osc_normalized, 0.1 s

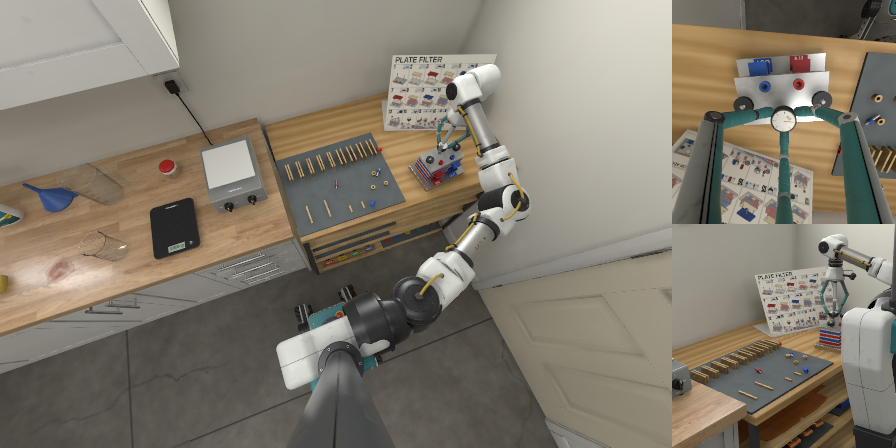R 526 -664 140, 0 0 -100, 46 89 0, 34, tips 0 -24 199, 20 12 199, -20 12 199. Base. Camera 71 -33 973, 33 -13 -93, -36 -93 -1

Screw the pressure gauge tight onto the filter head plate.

[0.000, 0.000, 0.000, -0.001, 0.001, -0.308, 0.77, 0.000, 0.000, 0.000, 0.000, 0.000, 0.000, 0.000, 0.000, 0.000, 0.000, 0.000, 0.000]
